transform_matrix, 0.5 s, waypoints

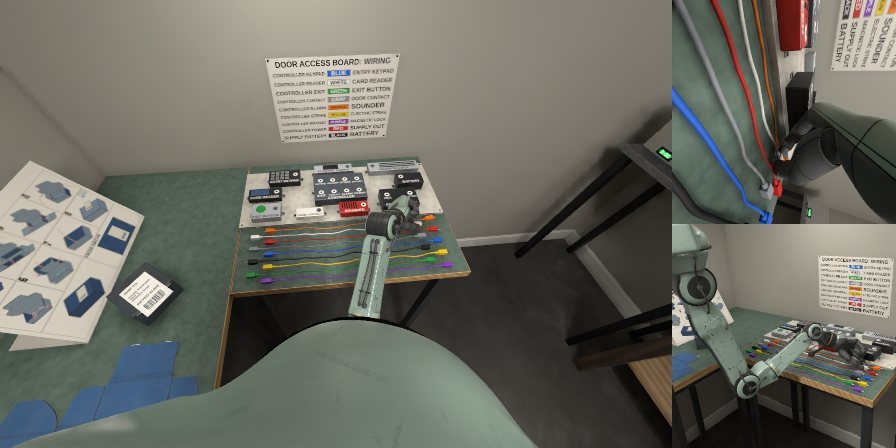R 683 -121 868, 24 -73 -64, 95 32 -1, 2, tips 19 42 149, 21 72 151, 8 52 90, -13 48 80. Base. Head 14 53. Camera 101 18 1568, 59 14 -80, 23 -97 0
matrix: -0.214 0.947 0.241 0.683 0.602 0.322 -0.730 -0.121 -0.769 -0.011 -0.639 0.868; gripper: 0.002; thumb: 0.019 0.042 0.149; index: 0.021 0.072 0.151; middle: 0.008 0.052 0.090; ring: -0.013 0.048 0.080
base: 0.000 0.000 0.000
head: 0.236 0.926

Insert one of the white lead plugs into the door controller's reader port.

matrix: -0.223 0.947 0.230 0.682 0.603 0.319 -0.731 -0.123 -0.766 -0.024 -0.643 0.884; gripper: 0.000; thumb: 0.021 0.064 0.142; index: 0.025 0.048 0.143; middle: 0.008 0.052 0.084; ring: -0.013 0.049 0.075
head: 0.234 0.926
